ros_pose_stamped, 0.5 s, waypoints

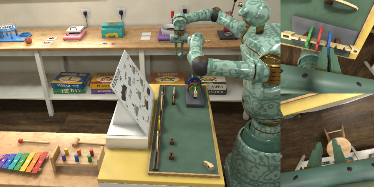R 525 -316 180, 0 0 -100, 100 1 0, 24. L 432 -54 145, 0 0 -100, 2 -100 0, 5. Base. Camera 516 1536 927, 13 -86 -49, -99 -12 -5
right_pose: {position: {x: 0.5248, y: -0.3156, z: 0.1802}, orientation: {x: -0.703, y: -0.711, z: 0.000, w: 0.000}}
right_gripper: {position: 0.0244}
left_pose: {position: {x: 0.4323, y: -0.0536, z: 0.1445}, orientation: {x: -1.000, y: -0.011, z: 0.002, w: 0.002}}
left_gripper: {position: 0.0049}
base: {forward: 0.0000, left: 0.0000, turn_left: 0.000}

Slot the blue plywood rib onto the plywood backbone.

right_pose: {position: {x: 0.5247, y: -0.3154, z: 0.1802}, orientation: {x: -0.703, y: -0.711, z: 0.000, w: 0.000}}
left_pose: {position: {x: 0.4325, y: -0.0532, z: 0.1314}, orientation: {x: -1.000, y: -0.009, z: 0.000, w: 0.001}}
left_gripper: {position: 0.0001}
base: {forward: 0.0001, left: 0.0000, turn_left: 0.000}
